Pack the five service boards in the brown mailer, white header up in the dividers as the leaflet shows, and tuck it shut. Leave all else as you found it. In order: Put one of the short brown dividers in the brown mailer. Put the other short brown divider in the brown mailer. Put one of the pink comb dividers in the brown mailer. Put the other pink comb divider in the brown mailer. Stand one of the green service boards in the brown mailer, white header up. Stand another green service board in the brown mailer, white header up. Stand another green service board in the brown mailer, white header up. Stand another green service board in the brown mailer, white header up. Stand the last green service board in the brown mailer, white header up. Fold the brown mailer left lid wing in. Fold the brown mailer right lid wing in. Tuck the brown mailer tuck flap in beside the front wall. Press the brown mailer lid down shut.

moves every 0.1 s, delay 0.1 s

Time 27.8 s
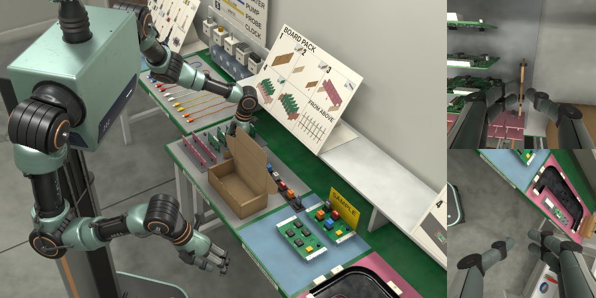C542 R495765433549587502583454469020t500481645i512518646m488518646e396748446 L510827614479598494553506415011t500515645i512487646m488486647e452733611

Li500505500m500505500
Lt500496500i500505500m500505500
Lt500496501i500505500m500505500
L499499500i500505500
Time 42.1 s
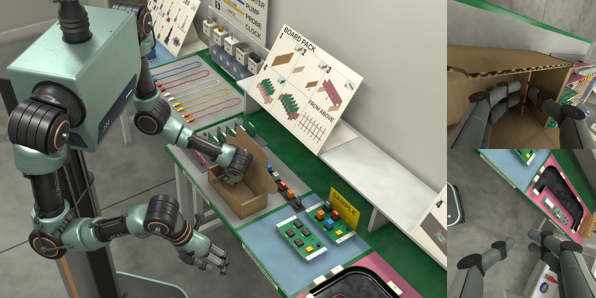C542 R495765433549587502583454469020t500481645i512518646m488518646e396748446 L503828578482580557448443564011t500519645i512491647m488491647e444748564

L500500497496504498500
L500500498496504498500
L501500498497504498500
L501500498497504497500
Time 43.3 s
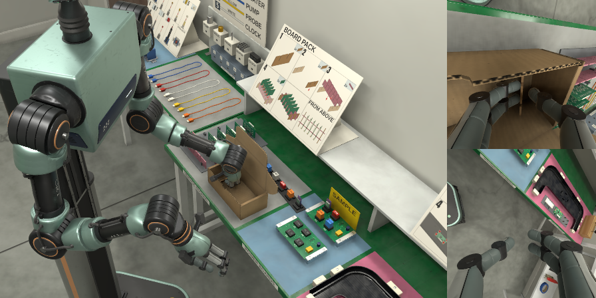C542 R495765433549587502583454469020t500481645i512518646m488518646e396748446 L504829575493587549452453575011t500519645i512491647m488491647e437748566

Lt500494500i500504498m500504498
Lt500492499
Lt500492498m500501499
Lt500491498i500501499
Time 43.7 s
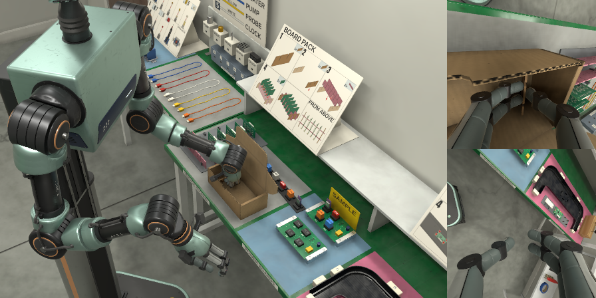C542 R495765433549587502583454469020t500481645i512518646m488518646e396748446 L504829575493587549452453575001t500513646i512495645m488495645e437748566

Lt500490497i500503498m500503498
Lt500489495i500505497
Lt500488495i500507497m500506497
Lt500488494i500509496m500508496
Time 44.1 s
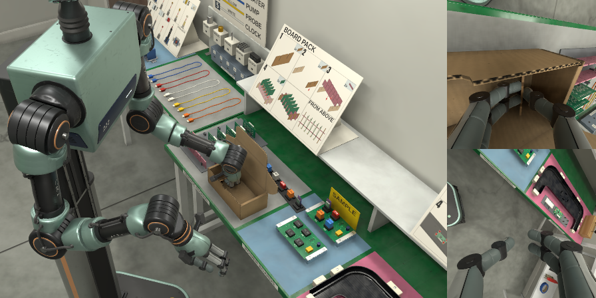C542 R495765433549587502583454469020t500481645i512518646m488518646e396748446 L504829575493587549452453575000t500509646i512493645m488493645e437748566

Lt500488494m500509496
hold
hold
L499497501
L499495500499500499500
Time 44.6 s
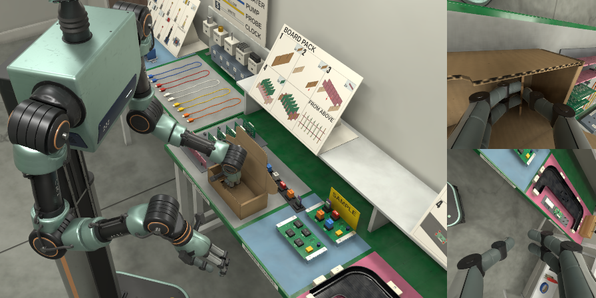C542 R495765433549587502583454469020t500481645i512518646m488518646e396748446 L504829575493587549452453575000t500508645i512493645m488493645e437748566

L500495499497501498500
L500495498496501497500
L500496499497500498500
hold
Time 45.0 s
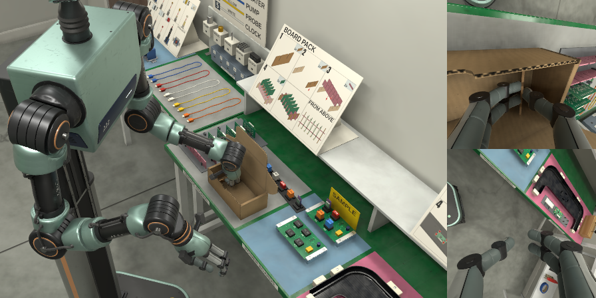C542 R495765433549587502583454469020t500481645i512518646m488518646e396748446 L505827575495588547452456576000t500508645i512493645m488493645e435748567

hold
hold
L500501501t500499500i500502500m500502500
L500503501500499501500
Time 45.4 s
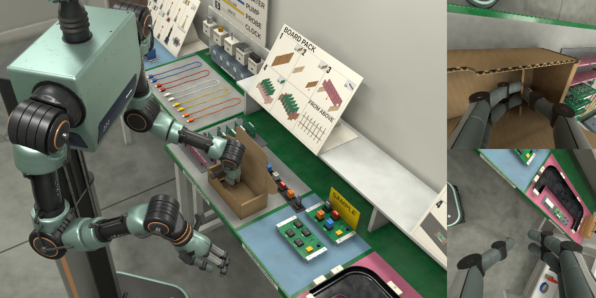C542 R496765433549587502583454469020t500481645i512518646m488518646e396748446 L505827575496589545451458577000t500508645i512493645m488493645e435748567

L499503501
L499502500t500498499i500502499m500502499
L499502500
L500502500
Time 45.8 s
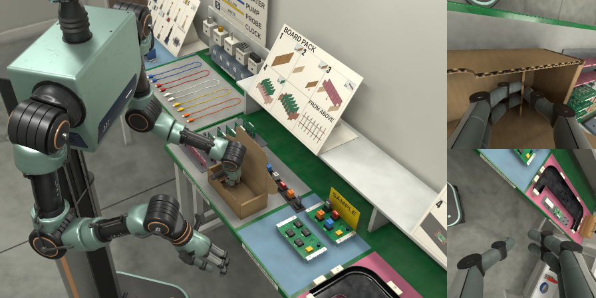C542 R495765433549587502583454469020t500481645i512518646m488518646e396748446 L505828575494589545451458576000t500510646i512493646m488493646e436748567

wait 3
Lt500502500i500499500m500499500
hold
Li500499500m500499500
Lt500502500i500499500m500499500
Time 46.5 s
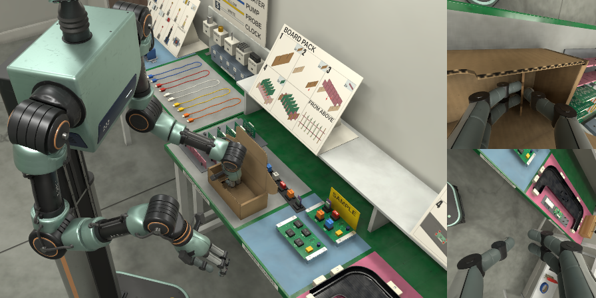C542 R495765433549587502583454469020t500481645i512518646m488518646e396748446 L505829575494589545451458576002t500511646i512492645m488492646e437748567

hold
hold
Lt500501500i500499501m500499501
Lt500501500
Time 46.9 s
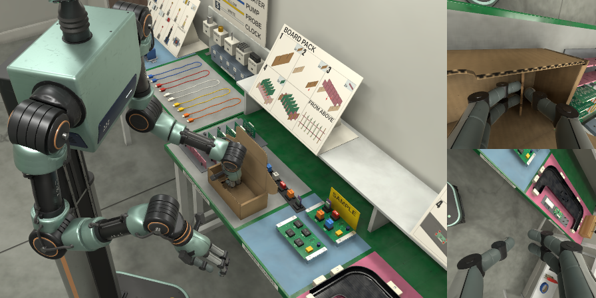C542 R495765433549587502583454469020t500481645i512518646m488518646e396748446 L505829575494589545451458576005t500513646i512491646m488491646e437748567

hold
Lt500501499
Lt500501499
hold
L499500500500499500500t500503500
